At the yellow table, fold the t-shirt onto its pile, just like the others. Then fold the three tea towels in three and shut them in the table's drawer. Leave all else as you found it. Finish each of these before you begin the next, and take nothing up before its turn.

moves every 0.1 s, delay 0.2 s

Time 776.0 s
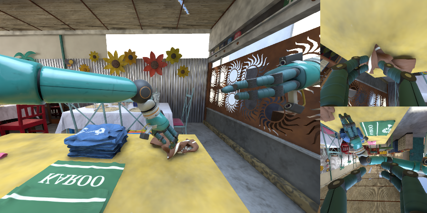C510 R542501313403524507493500400034t500474646i512525647m488525646e630466245 L506552352542586529424515563011t500513643i512485645m488485645e426496285 E500510

L497503503493500488500i500496501
L498505502493499488500
L498505501493499488500
L498506501494500488500
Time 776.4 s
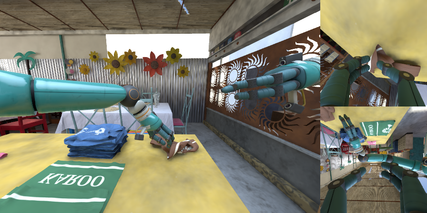C510 R542501313403524507493500400034t500474646i512525647m488525646e630466245 L504554353558579519429538560020t500519646i512482646m488482646e424502283 E500510

L498506502494500488500t500501500
L499507501493500489500
L501509500494500490500
L502510500495500492500
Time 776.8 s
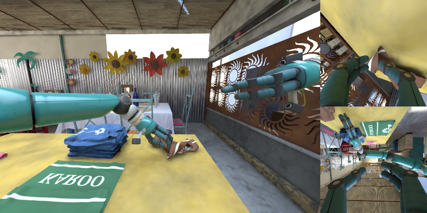C510 R542501313403524507493500400034t500474646i512525647m488525646e630466245 L503556353570570513436553556022t500520646i512481646m488482646e427508281 E500510

L503512500
L505511500
L505509500
L504506500
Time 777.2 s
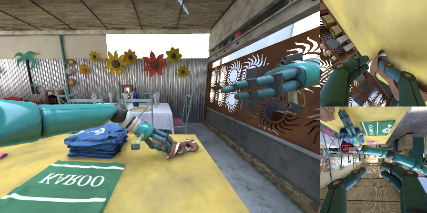C510 R542501313403524507493500400034t500474646i512525647m488525646e630466245 L505561353576564509442562553022t500520646i512481646m488481646e432511280 E500510

L502503501
hold
L500500500
hold
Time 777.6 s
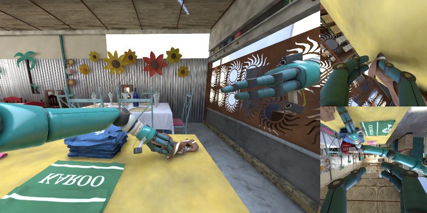C510 R542501313403524507493500400034t500474646i512525647m488525646e630466245 L506563353576564509442562552022t500520646i512481646m488481646e434511280 E500510

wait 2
L501501500
L502502500
L504504500
L504505500
L506504499
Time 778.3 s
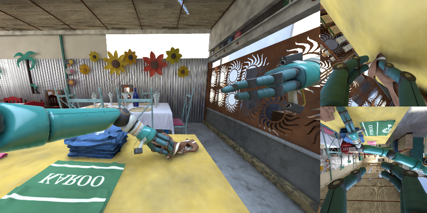C510 R542501313403524507493500400034t500474646i512525647m488525646e630466245 L507563353576564509442562553022t500520646i512481646m488481646e435511280 E500510

L507503499
L508502499
L508501499
L508500499
